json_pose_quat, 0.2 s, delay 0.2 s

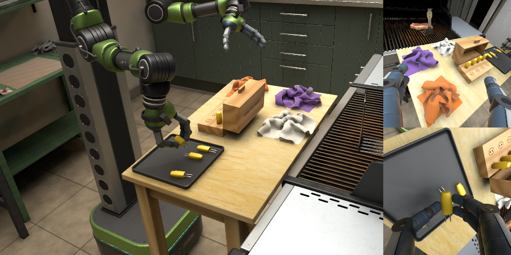R 588 -360 80, 16 42 -90, 34 83 44, 15, tips 0 -17 145, 12 15 146, -12 15 146. L 546 141 177, 67 -55 -50, -58 -81 12, 126, tips 0 75 145, 12 -74 147, -12 -74 147. Base. Camera 1203 -1117 687, -52 69 -51, 83 54 -11
{"right": {"position": [0.588, -0.360, 0.080], "rotation": [0.038, 0.189, 0.955, 0.225], "gripper": 0.015, "thumb": [0.000, -0.017, 0.145], "index": [0.012, 0.015, 0.146], "middle": [-0.012, 0.015, 0.146]}, "left": {"position": [0.546, 0.141, 0.177], "rotation": [0.201, 0.833, -0.238, 0.457], "gripper": 0.126, "thumb": [0.000, 0.075, 0.145], "index": [0.012, -0.074, 0.147], "middle": [-0.012, -0.074, 0.147]}, "base": [0.000, 0.000, 0.000]}

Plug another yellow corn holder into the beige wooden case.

{"right": {"position": [0.572, -0.333, 0.096], "rotation": [0.050, 0.291, 0.888, 0.353], "gripper": 0.000, "thumb": [0.000, -0.007, 0.142], "index": [0.012, 0.008, 0.144], "middle": [-0.012, 0.008, 0.144]}, "left": {"rotation": [0.201, 0.834, -0.238, 0.456]}}
